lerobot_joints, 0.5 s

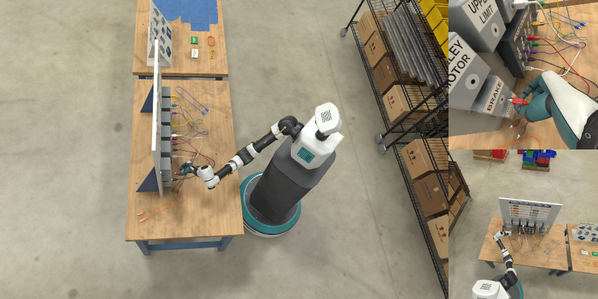R joints 36 18 71 -28 -93 143, 556 -520 171, 62 -37 -69, -69 -67 -26, 2, tips 15 36 124, 16 61 125, 7 45 63, -10 42 56, -22 41 51. Torso joints 359. Base. Camera 1096 -1 1968, -42 -21 -88, -64 76 12
{"j1.pos": 36.1, "j2.pos": 17.9, "j3.pos": 71.0, "j4.pos": -28.4, "j5.pos": -93.1, "j6.pos": 142.6, "grip.pos": 2, "thumb_x.pos": 15.5, "thumb_y.pos": 35.8, "thumb_z.pos": 123.9, "index_x.pos": 15.5, "index_y.pos": 60.5, "index_z.pos": 125.0, "middle_x.pos": 6.7, "middle_y.pos": 44.8, "middle_z.pos": 63.0, "ring_x.pos": -10.0, "ring_y.pos": 42.3, "ring_z.pos": 56.0, "little_x.pos": -21.7, "little_y.pos": 41.5, "little_z.pos": 51.0, "t1.pos": 359.5, "forward.pos": 0.0, "left.pos": 0.0, "turn_left.pos": 0.0}

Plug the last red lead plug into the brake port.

{"j1.pos": 39.5, "j2.pos": 17.7, "j3.pos": 66.0, "j4.pos": -28.4, "j5.pos": -93.0, "j6.pos": 142.2, "grip.pos": 0, "thumb_x.pos": 16.2, "thumb_y.pos": 48.4, "thumb_z.pos": 119.5, "index_x.pos": 17.5, "index_y.pos": 47.7, "index_z.pos": 120.8, "middle_x.pos": 6.7, "middle_y.pos": 44.8, "middle_z.pos": 62.9, "ring_x.pos": -10.4, "ring_y.pos": 41.8, "ring_z.pos": 56.5, "little_x.pos": -21.2, "little_y.pos": 41.0, "little_z.pos": 51.3, "t1.pos": 359.5, "forward.pos": 0.1, "left.pos": 0.1, "turn_left.pos": 0.0}
